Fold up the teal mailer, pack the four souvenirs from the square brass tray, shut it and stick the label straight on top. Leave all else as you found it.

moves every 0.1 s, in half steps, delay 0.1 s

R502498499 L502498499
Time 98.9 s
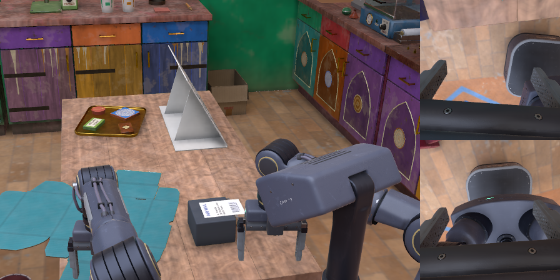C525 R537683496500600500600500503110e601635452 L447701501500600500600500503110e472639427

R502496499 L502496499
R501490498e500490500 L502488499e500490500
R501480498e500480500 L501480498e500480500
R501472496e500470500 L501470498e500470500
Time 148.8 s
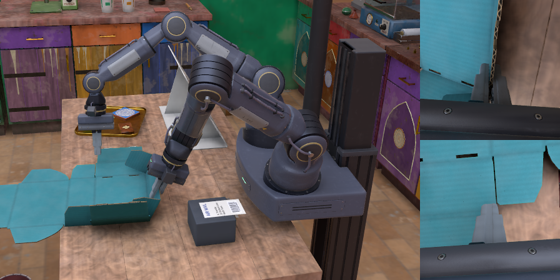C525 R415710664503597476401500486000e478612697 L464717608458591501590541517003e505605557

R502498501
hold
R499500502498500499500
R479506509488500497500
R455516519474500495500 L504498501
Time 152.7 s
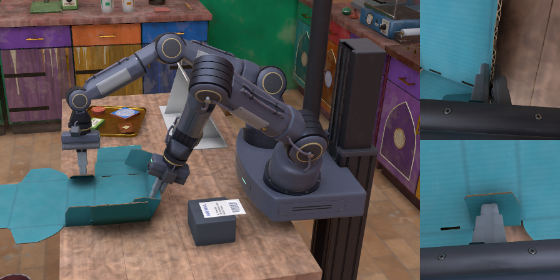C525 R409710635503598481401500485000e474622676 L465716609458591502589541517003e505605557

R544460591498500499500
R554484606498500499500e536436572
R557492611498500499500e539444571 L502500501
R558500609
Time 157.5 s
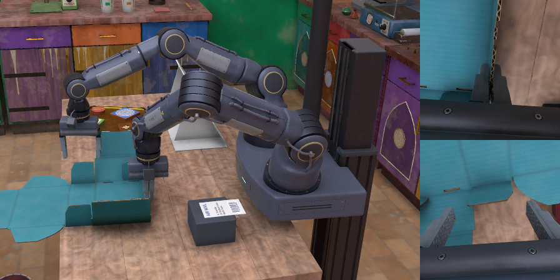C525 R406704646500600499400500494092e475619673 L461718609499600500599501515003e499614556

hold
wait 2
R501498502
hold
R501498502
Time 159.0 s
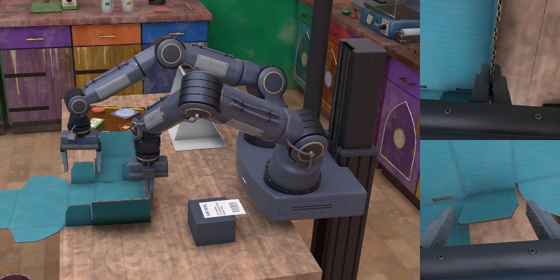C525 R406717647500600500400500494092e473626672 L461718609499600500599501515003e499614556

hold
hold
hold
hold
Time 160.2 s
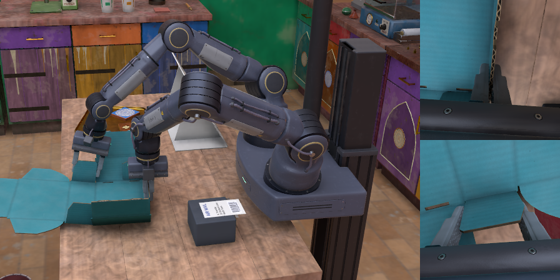C525 R408718647473596496404472495065e480611673 L461718609499600500599501514003e499615556

R523494500492500544523
R517496498495500526500
hold
hold
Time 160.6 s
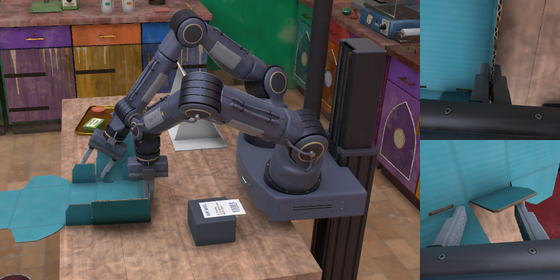C525 R412717647447584492416446497064e489604661 L461718609499600500599501514003e499615556

hold
hold
R503500503
R509498505502500492500
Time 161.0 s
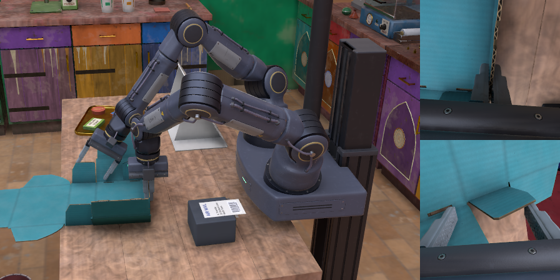C525 R412717647446584492416446497088e489604661 L461718609499600500599501514003e499615556

R514496508503500482500
R520488510503500474500
R527478509505500468500
R531472506505498466500
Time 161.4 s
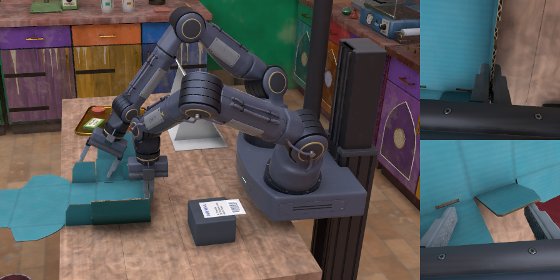C525 R415716649457590494410456496088e487602669 L461718609499600500599501514003e499615556

R534470505506500464500e497496534
R536472504506500464500e497500520
R539472502506500464500e496502515
R540474505505498466500e495504511
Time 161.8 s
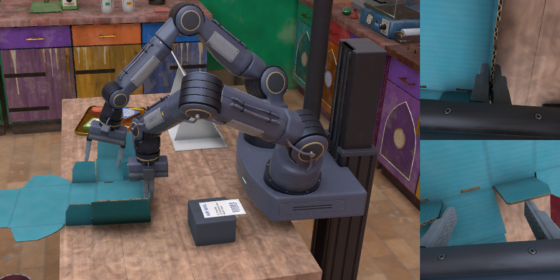C525 R422710650481598497402481494088e486601677 L461718609499600500599501514003e499615556

R545480504505496468500
R547488502502494476500
R549498503502492484500
R545508504501490496500
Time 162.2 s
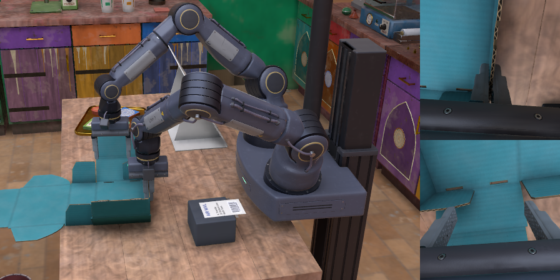C525 R429706650501600500400501492088e486601679 L461718609499600500599501514003e499615556

R536516504499490504500
R524516504498494508500
R510512501498498508500
R506510502
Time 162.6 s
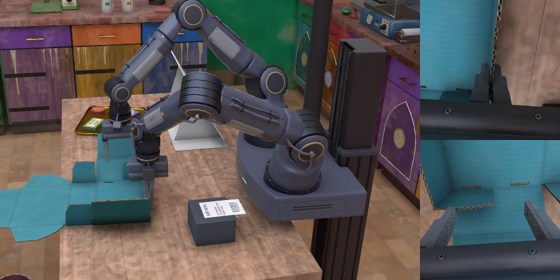C525 R438708651502600500401502485087e488598680 L461718609499600500599501514003e499615556

hold
hold
R496486501501502502505
R480464499
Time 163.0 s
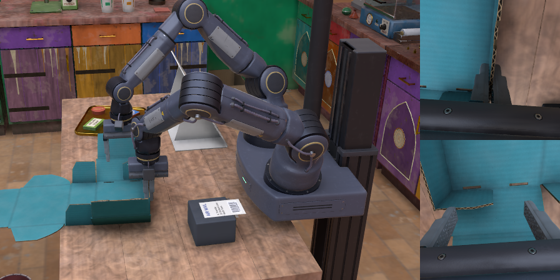C525 R438708651501600499401501485087e489597680 L461718609499600500599501514003e499615556

R436464491501506504500
R398484485499510502500
R382498485500512500500
R386502486500510500500
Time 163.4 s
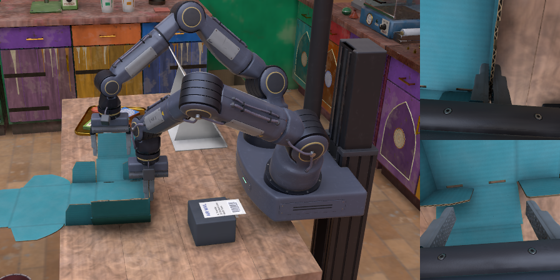C525 R429702650500600500401500488092e485602678 L461718609499600500599501514003e499615556

R418514488499508502500
R456532494
R482554497
R494570498
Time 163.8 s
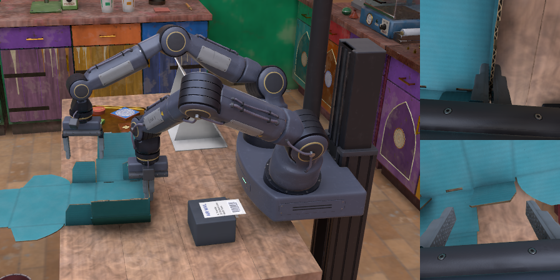C525 R408706647500600500400500495092e476618674 L461718609500600500599500514003e499615556

R500566500500500500500
R502550501500500500470
R502528501
hold
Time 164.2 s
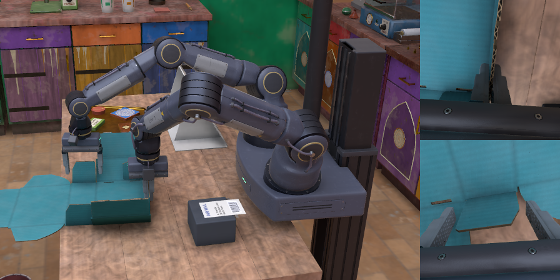C525 R407719647501600500400501495092e472626673 L461718609499600500599500514003e499615556

hold
hold
hold
R502498501499500502500
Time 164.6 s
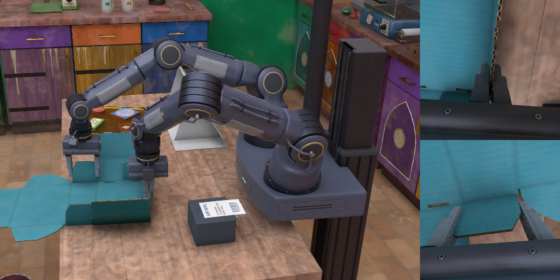C525 R407720647500600500400500495072e472627673 L461718609499600500599501514003e499615556

R504496499500500508500
R506494500498500516500
R510492501497500526500
R516490502494500536500
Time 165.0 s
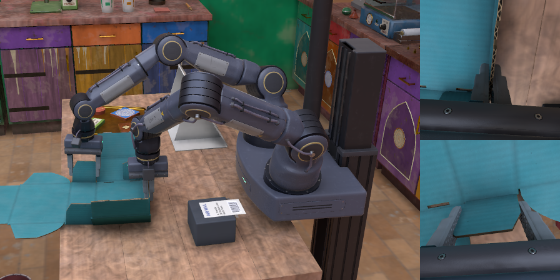C525 R407720647493600499400493495071e474622673 L461718609499600500599501514003e499615556

R520490503493500542500
R522492504492500544500
R524494502494498544500
R524496502495498542500
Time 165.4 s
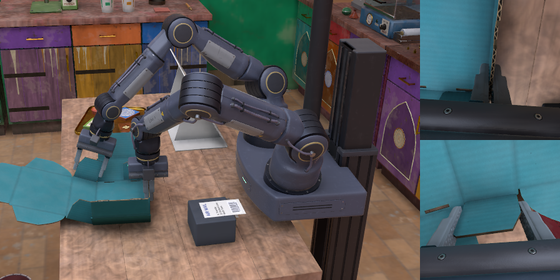C525 R410717647464593496407464497071e482607671 L461718609500600501599500514003e499615556

R518498501498498524500
hold
hold
hold
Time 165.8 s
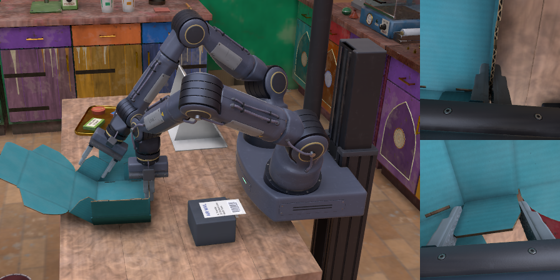C525 R412716648445584493416445499071e490603659 L461718609500600501599500514003e499615556

R506504500500496500517
hold
hold
hold
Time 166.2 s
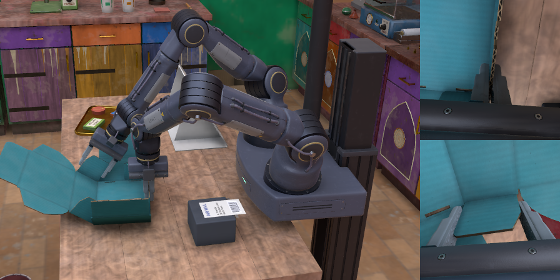C525 R412716648445583492417445499071e489603660 L461718609500600501599500514003e499615556

R502502499502498499500
hold
R506496502501500496500
R515490506501500490500
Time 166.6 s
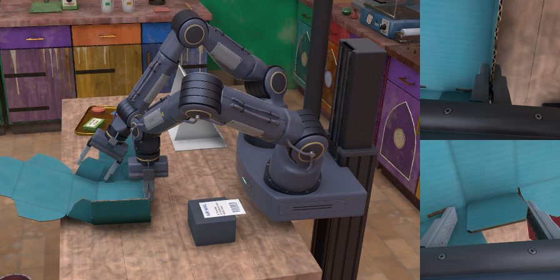C525 R413717647446584493416446498088e489604660 L461718609500600501599500514003e499615556

R523484508503502482500
R527478507504502476500
R526478505503500474500
R520482503502500476500
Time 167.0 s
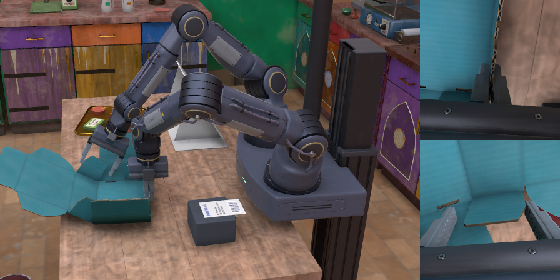C525 R417714649456590495410456498089e489600667 L462718609500600501599500513003e499615556

R514488504503500482500
hold
hold
R504500499
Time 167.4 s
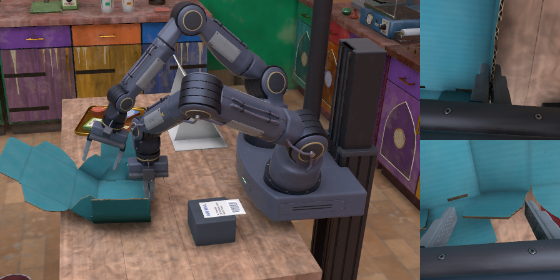C525 R419711649467594496406467497089e488600674 L462718609500600501599500513003e499615556

hold
R508498500500500494500e498502499
R515492500500500484500
R523486500503502474500
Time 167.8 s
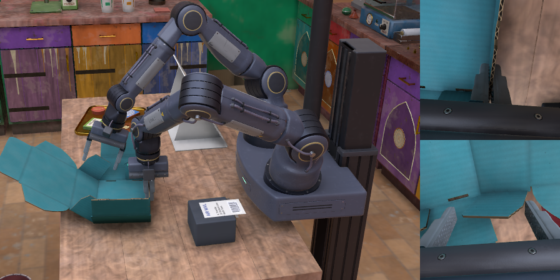C525 R419711649468595496405468497089e488599673 L462718609500600501599500513003e499615556

R531480500505502466500
R539480500506500462500
R546480504504498464500
R556488509502496469500
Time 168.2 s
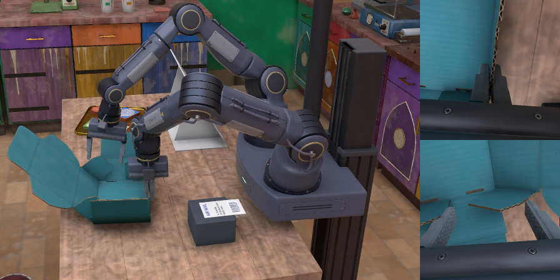C525 R424707649490599499401489498089e486601676 L462718609500600501599500513003e499615556

R559498510502492478500
R556508509501488488500
R546516506501490498500
R534520505501494504500
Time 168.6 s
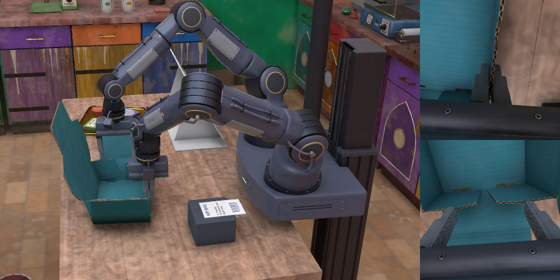C525 R435706651504600500400504492088e487599679 L462718609500600501599500513003e499615556

R520520501500496506500
R510516501499498504500
hold
hold
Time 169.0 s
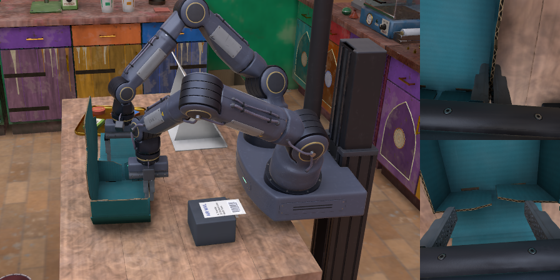C525 R439708651500600500401500489088e490596680 L462718609500600501599500513003e499615556

R504510501 L501514496498496499513
R502508501 L501510496
L501486496
L501452498499496502540e519476493
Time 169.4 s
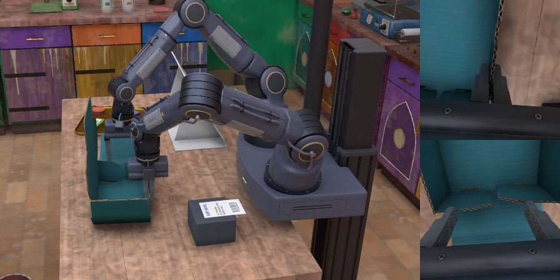C525 R439708651500600499401500489088e489597680 L462718609501600501599499513006e499615556

L500412494501492502540e536458483
L495398480503486503540e548450476
L484416458511468507536e556458463
L476444437516452510500
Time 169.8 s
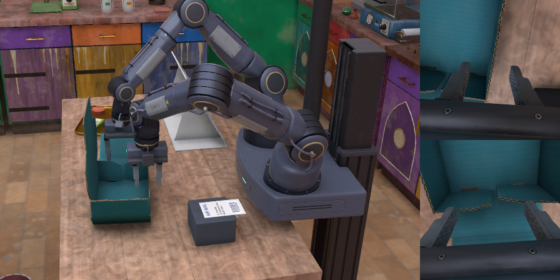C525 R439708651500600499401500489088e490596680 L461703607499600502598501520058e506607552

L470458426518444511500
L468460425520442510500
L470462426520442510500
L472466426520444510500
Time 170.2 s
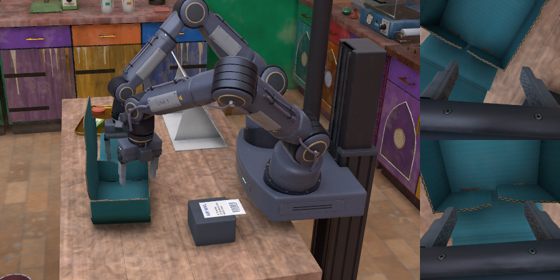C525 R439708651500600500401500489088e490596680 L455692592489599513583502556080e519601543

L476478429525446509500
L478488428529446506500
L484500429532448503500
L488506430536450504500e536528450
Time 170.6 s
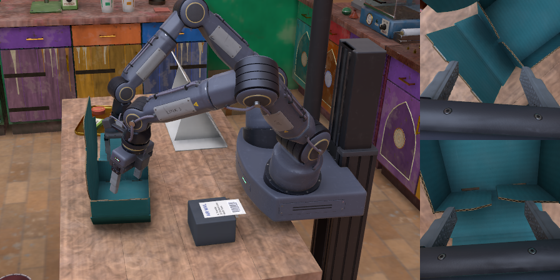C525 R439708651500600500401500489088e490596680 L449687576476594523554493584080e529599536

L489510435536452504500
L489514435537452502500
L487524442539452500500
L485540455539452500500
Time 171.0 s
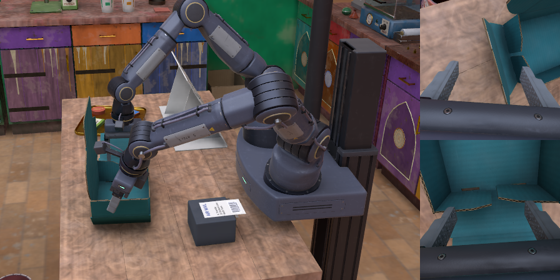C525 R439708651500600500401500489088e490596680 L446689561463585536521469593080e537605526

L481568487535460501500
L477586517531468500500
L481558547523482500500
L490514566515492500500
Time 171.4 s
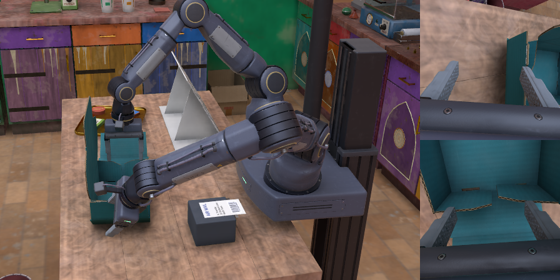C525 R439708651500600500401500489088e490596680 L442702557451574545494445583080e537619518

L493492579512498501500
L493494579514502502500
L494502577514502502500
L494506577510500501492
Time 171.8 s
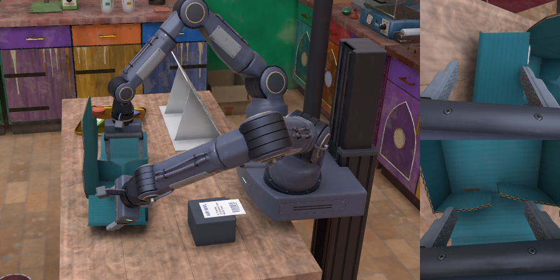C525 R439708651501600500401501489088e489596680 L440703569448569551491437577080e532623518

L494512577502500501500
L494516575492502500487
L494518575478502498500
L495518571468500495494
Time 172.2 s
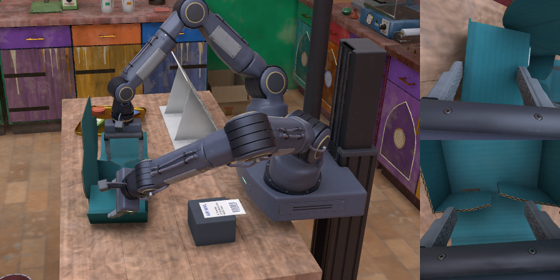C525 R439708651501600500401501489088e489596680 L438706587448566554492433574067e524622523

L496518546466500495500
L499526520468500495492
L501530504472500497500
L503532503476500496492
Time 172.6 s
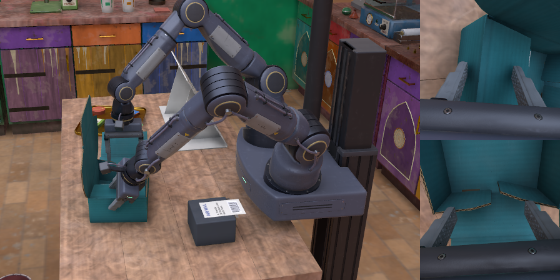C525 R439707651501600500401501489088e489596680 L436710596450578537490452587055e511606547

L504526499478500496500
L504524499480502497490
L503520497480502497491
L505520497478500496500
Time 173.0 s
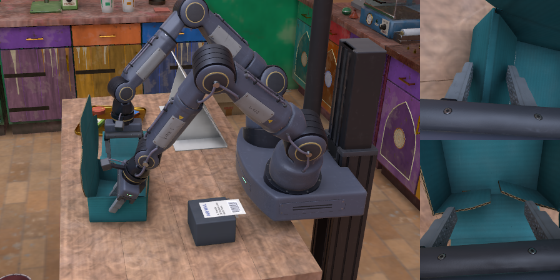C525 R439708651501600500401501489088e489596680 L436714596451583525490466593043e506600564

L505518495474500495500
L503516495472500495500
L503518495471500494500
L503524495468500495491
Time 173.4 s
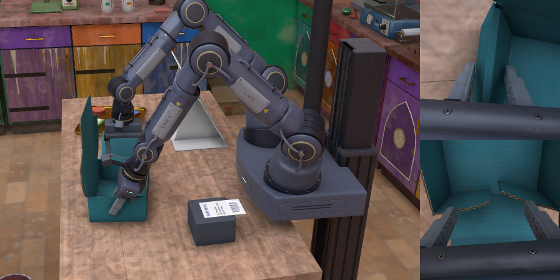C525 R439708651501600500401501489088e490596680 L437717595452587511490482598038e503598583

L504524493468500495500
L503522488474498497482
L504516486482498497500
L505516481488498497490
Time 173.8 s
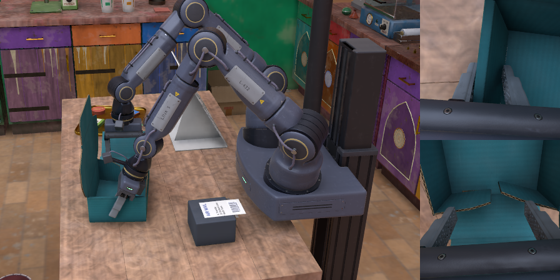C525 R439707651500600499401500489088e489596680 L437720595454588491490505599031e503601605

L507516483493498496490
L508516486499496496490
L508516488505496495490
L508514488509498496490
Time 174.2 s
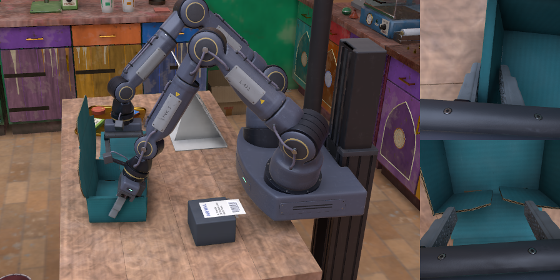C525 R439707651501600499401501489088e489596680 L437720593453588492490504599023e502601604

L506512487505498497477
hold
hold
L505508495
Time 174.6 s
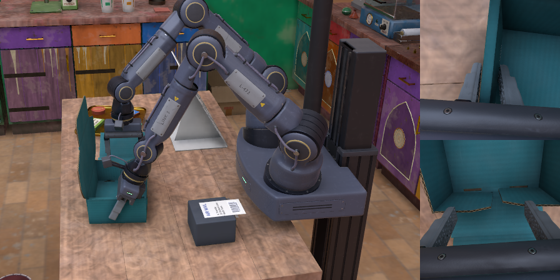C525 R439707651501600499401500489088e489596680 L437721592454589496489499599022e502600597

hold
hold
hold
L502518501499498498497
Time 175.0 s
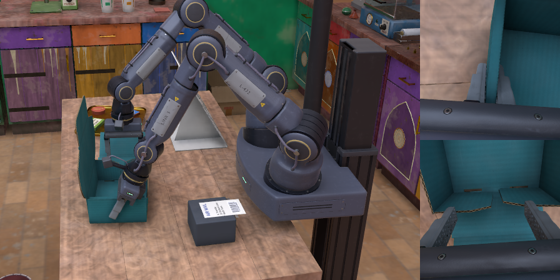C525 R439707651501600499401500489088e489596680 L437721591454589496490499599009e502600597

L502528501
L502534501
L502542501
L502544501501498498507
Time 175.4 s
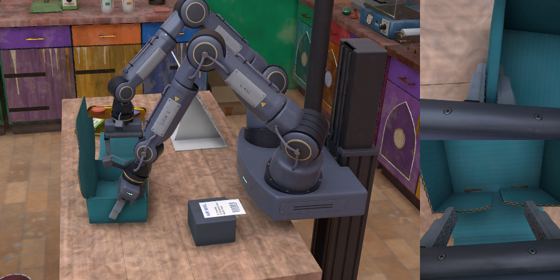C525 R439707651501600500401500489088e489597680 L437721592454589496490500600010e501601597

L502548501
L502540501
hold
L500538500
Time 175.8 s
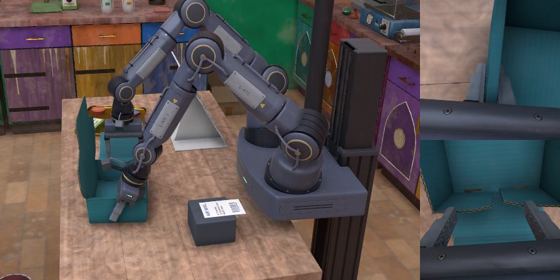C525 R439707651501600499401501489087e489597680 L437723592456590496490500600010e500602596

hold
hold
R501482504499504502500 L502528501499498502490
R502454509498510501493 L501520502
R499442520490528506500 L501518502
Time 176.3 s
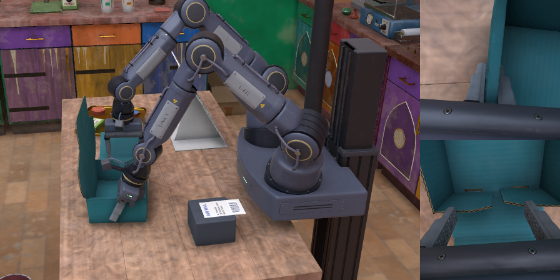C525 R439706651501600499400501490088e490596680 L437723592456590496490500600010e500602596

R499450535484548506500
R501462544481556507500 L504518501
R501470542479556507500
R501474542480558505500
